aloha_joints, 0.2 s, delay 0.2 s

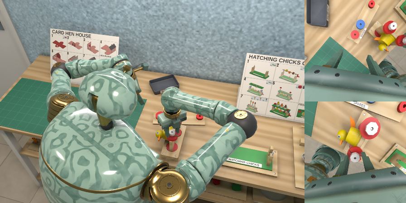R joints 105 12 -103 108 119 -92 56, 393 5 922, 0 0 -100, 92 -40 0, 38. L joints 70 61 -56 131 -138 108 -7, 433 224 973, 25 -18 -95, -59 -81 0, 72. Torso joints 289. Base. Camera -206 -477 1913, 50 49 -72, 66 -75 -5
[1.230, 1.066, -0.981, 2.287, -2.415, 1.886, -0.115, 0.65, 1.832, 0.206, -1.793, 1.881, 2.078, -1.611, 0.978, 0.35, 0.289, 0.000, 0.000, 0.000]

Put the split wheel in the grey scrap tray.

[1.232, 1.066, -0.980, 2.287, -2.415, 1.887, -0.115, 0.65, 1.938, 0.173, -1.899, 1.878, 2.104, -1.469, 1.693, 0.35, 0.289, 0.000, 0.000, 0.000]
